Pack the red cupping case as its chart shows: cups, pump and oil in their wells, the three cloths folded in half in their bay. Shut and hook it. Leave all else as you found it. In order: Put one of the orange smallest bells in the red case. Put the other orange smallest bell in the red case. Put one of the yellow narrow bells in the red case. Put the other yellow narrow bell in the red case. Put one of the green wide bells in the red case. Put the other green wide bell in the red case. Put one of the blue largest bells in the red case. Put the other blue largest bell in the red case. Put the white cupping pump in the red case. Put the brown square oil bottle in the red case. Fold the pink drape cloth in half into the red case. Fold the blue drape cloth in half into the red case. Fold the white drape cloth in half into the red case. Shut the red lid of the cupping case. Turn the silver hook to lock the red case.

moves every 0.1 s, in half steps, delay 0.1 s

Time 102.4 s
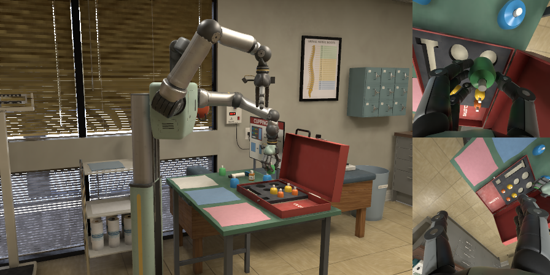C509 R566521653500600500518500598126t500425645i523574647m500574647r477574647e501444607 L600620744499600499589501545042t500532645i523477647m500472646r477491647e550521787

L528514459502510500500r500503499
L518522470500506500500
L513532477
L512536481
L511538483
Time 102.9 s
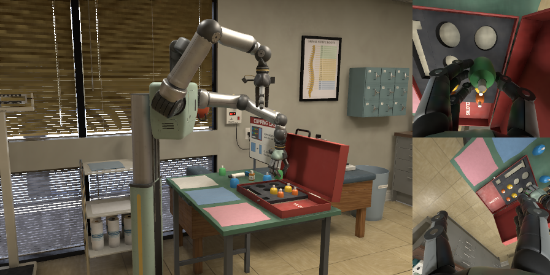C509 R566521653500600500518500598126t500425645i523574647m500574647r477574647e501444607 L608627735499600500592501538042t500532645i523477647m500472646r477491647e556525775

L509538484
L507530486
L504522489
L501510494
hold
